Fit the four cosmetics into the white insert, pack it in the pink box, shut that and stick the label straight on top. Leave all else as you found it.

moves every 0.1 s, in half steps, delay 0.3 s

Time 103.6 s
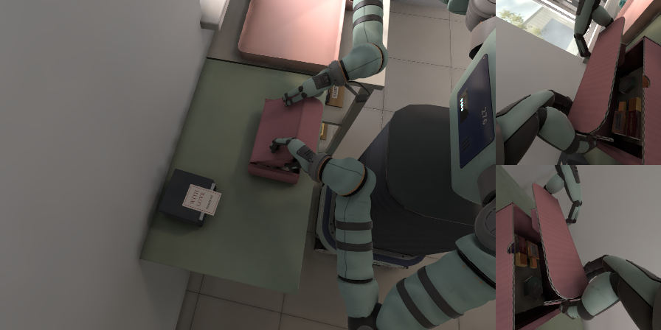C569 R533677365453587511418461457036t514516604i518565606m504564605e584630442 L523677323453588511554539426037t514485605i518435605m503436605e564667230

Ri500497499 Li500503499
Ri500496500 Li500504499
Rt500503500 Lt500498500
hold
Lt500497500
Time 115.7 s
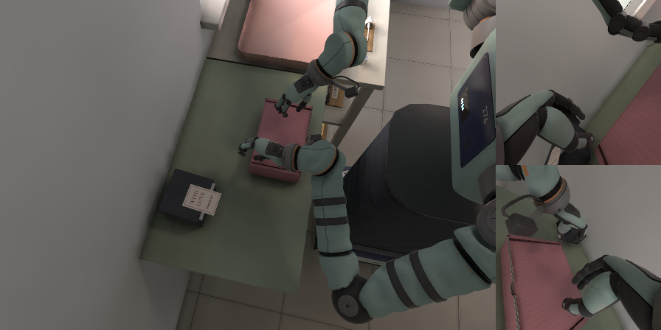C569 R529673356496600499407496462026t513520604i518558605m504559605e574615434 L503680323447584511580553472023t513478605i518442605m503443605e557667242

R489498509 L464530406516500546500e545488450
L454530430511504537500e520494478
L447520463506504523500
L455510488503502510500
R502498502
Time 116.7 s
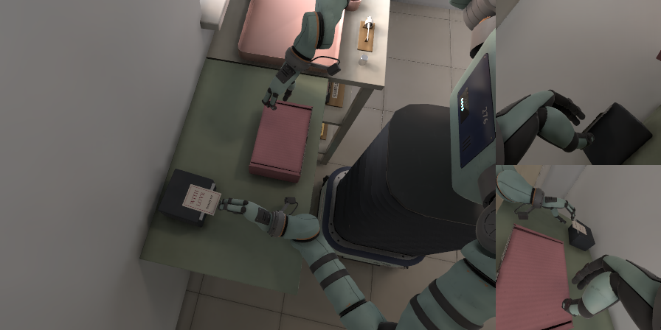C569 R522673361501600500419501441026t513520604i518558605m504559605e577611437 L488687293413544520543590490024t513479605i518442605m503443605e573666220

L481496506t500494500i500505500m500505500
L477498508
L477496508t500495500i500505500m500505500
L481496508t500495500i500505500m500505500
L483496507t500495500i500505500m500505500
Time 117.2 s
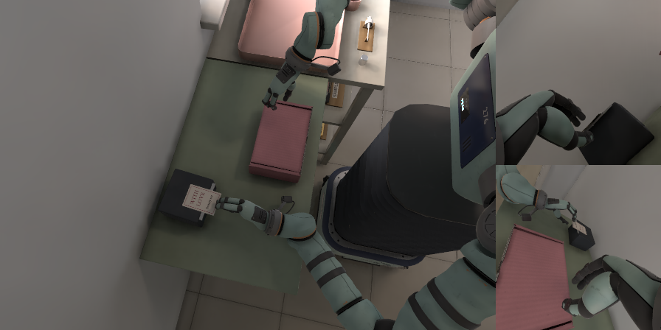C569 R522673361501600500419501441026t513520604i518558605m504559605e577611437 L485687294413544520543590490017t513475605i518445605m503446605e571666222

L490496503t500495500i500505500m500505500
Lt500495500i500505500m500505500
Lt500495500i500505500m500505500
Lt500495500i500506500m500505500
Lt500497499i500502499m500501499
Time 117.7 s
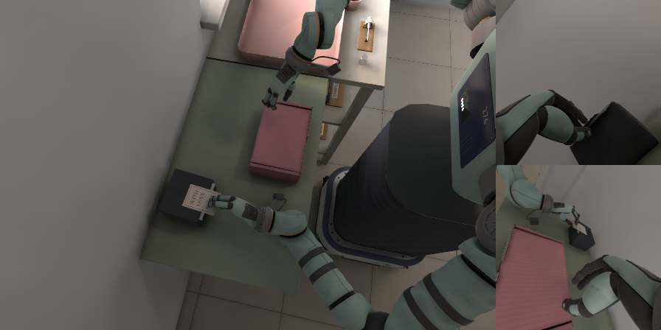C569 R522673361501600500419501441026t513520604i518558605m504559605e577611437 L481687295413544520543590490002t513468605i518453605m503453605e568666225

Lt501493497i500504498m500503498
L504494500t501489495i499507496m501504497
L510486499
L514480497
L520474496e501490488
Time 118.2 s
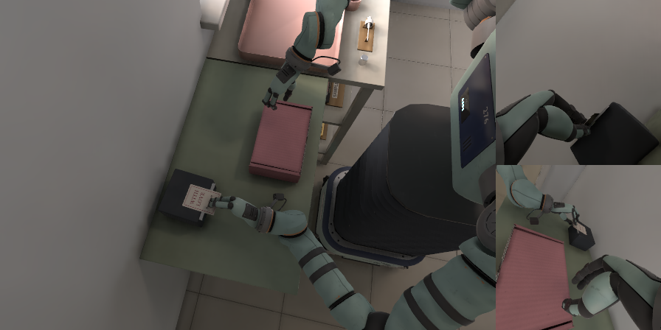C569 R522673361501600500419501441026t513520604i518558605m504559605e577611437 L481687295412544520543590490000t513466605i518455606m503454606e568666225

L521472494i500507497m500505498e501488488
L516474495e503490488
L516472495m500504498e503490488
L516462495e501486486
L514456497e499484486
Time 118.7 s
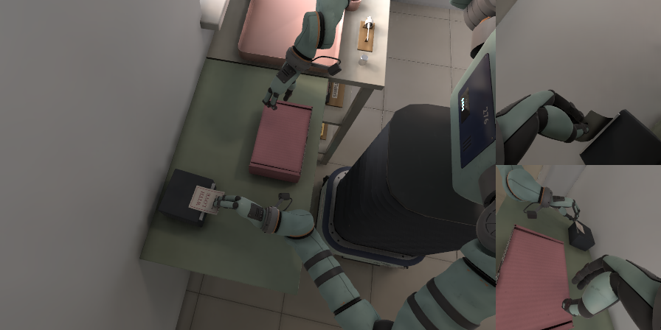C569 R522673361500600500419500441026t513520604i518558605m504559605e578611437 L485681294413544520543590490000t513464604i518455605m504455605e570663221

L512458497e499486490
L519468512500498500500e498496500
L533482535500498496500e495514516
L549490563499498494500e493534536
L565492586497496492500e493552556
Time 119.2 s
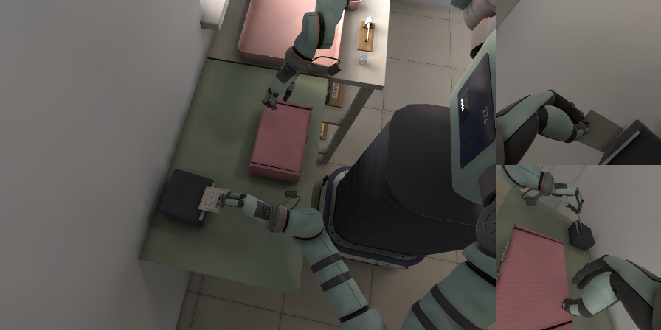C569 R522673361501600500419501441026t513520604i518558605m504559605e577611437 L488673294413544520543590490000t513464604i518456605m504456605e570660217

L574486597497496490500e493558574
L578482599497498490500e496560588
L577478601497498490500e499560602
L576474599497496490500e504556615
L576478597499496490500e513548622
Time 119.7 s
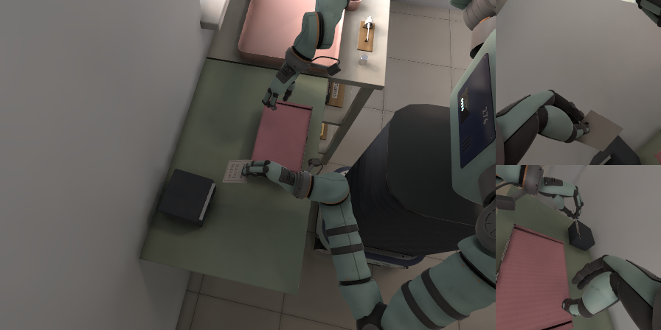C569 R522673361501600500419501441026t513520604i518558605m504559605e577611437 L506670317416552516551585489000t513464604i518456605m504456605e569674234

L576484599499498490500e523538625
L563504580497498492500e528526597
L540532548499498494500e524516548
L518538520
L506520505
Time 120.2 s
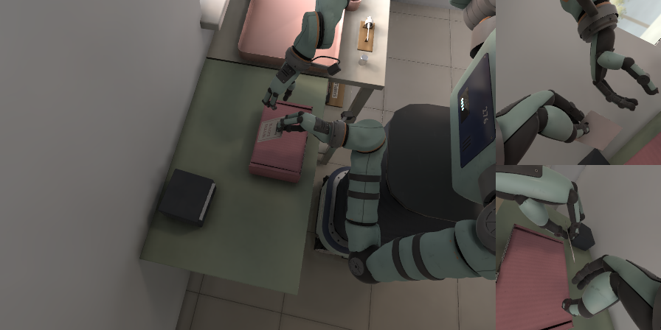C569 R522673361500600500419500441026t513520604i518558605m504559605e577611437 L526667342421560511559580489000t513464604i518456605m504456605e574686265

hold
hold
hold
hold
hold
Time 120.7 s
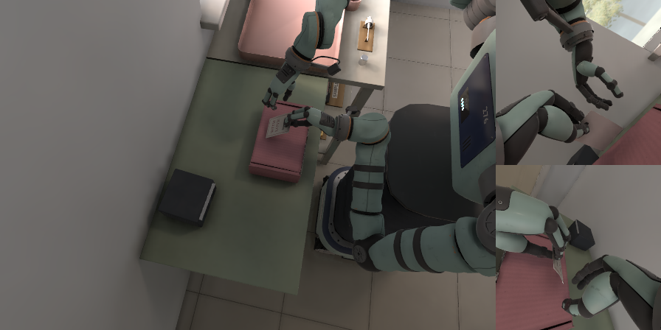C569 R522673361501600500419501441026t513520604i518558605m504559605e577611437 L528672345422561511560579489000t513464604i518456605m504456605e576687267

L500496496
hold
L502496498
hold
hold
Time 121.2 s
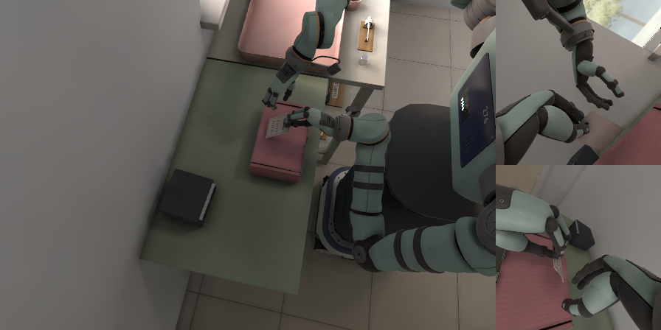C569 R522673361501600500419500441026t513520604i518558605m504559605e577611437 L528672345422561511561579489000t513464604i518456605m504456605e576687266

R495506486500472500500 L502512498494502501500
R487516471500444500500 L504526496490502501500
R481520462500432500500 L508528497
R481522460502428500500 L512526495498500502500
R485524461500428502500 L516526495
R491526463498432502500 L516526495
R503530468500446502500 L514526495e505502492
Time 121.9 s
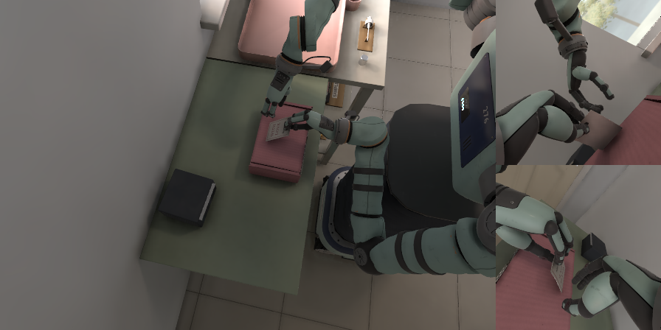C569 R519677355501600501449501414026t513520604i518558605m504559605e571617430 L529677345422561509560579485000t513464604i518456605m504456605e578688264

R512532475500464502500 L510524497
R511528485500482500500 L506512499
R509522495
R506512501 Lt502492497
hold
